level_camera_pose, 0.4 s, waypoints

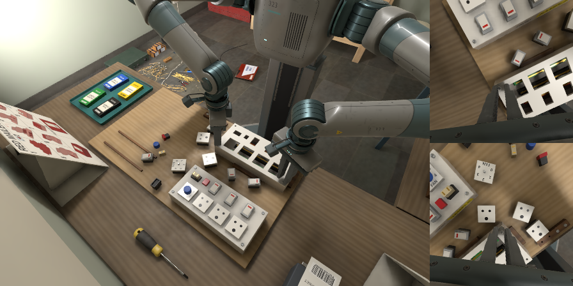R -9 639 514, -1 100 0, -6 0 100, 16. L 196 641 361, 0 100 1, -56 0 83, 16. Base. Camera 727, -2 79 62, 100 3 0
R498660378499600500494500600016 L549660340500600501444500583016 B500500500

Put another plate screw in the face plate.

R475653376500600500439500579016 L535657361500600500407500537026
